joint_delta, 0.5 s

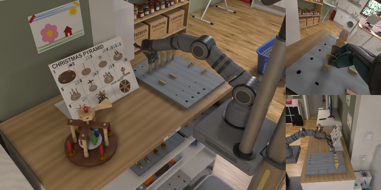R joints -9 54 0 61 -46 61 127, 658 -22 90, 34 1 -94, 1 -100 0, 0, tips 13 36 104, 20 47 105, 5 46 105. Torso joints 584. Base. Camera -309 976 971, 56 -54 -63, -69 -72 1

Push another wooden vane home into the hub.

R501481502498506515484500t501515494i499493497m499492496 B500500500
